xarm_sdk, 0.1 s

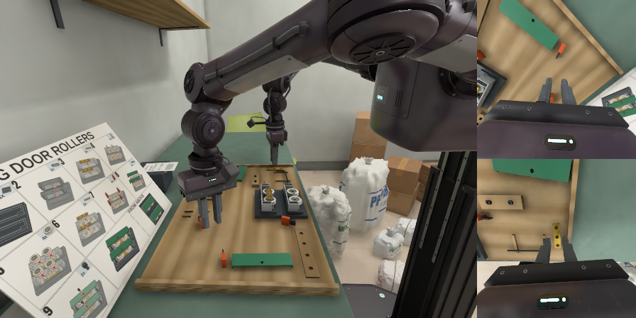R 392 -255 873, 0 0 -100, 10 -99 0, 23. L 560 174 904, 0 0 -100, 82 57 0, 18. Base. Camera 459 624 1221, 7 -93 -36, -100 -7 -4
right.set_servo_cartesian([392.5, -255.3, 873.1, 179.8, 0.0, 5.8])
right.set_gripper_position(175)
left.set_servo_cartesian([559.6, 173.7, 904.1, -179.9, 0.0, 125.0])
left.set_gripper_position(143)
base.move(0.0, 0.0, 0.0)

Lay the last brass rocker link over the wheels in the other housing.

right.set_servo_cartesian([392.5, -255.4, 870.7, 179.8, 0.0, 5.8])
left.set_servo_cartesian([559.6, 173.8, 904.1, -179.9, 0.0, 125.0])
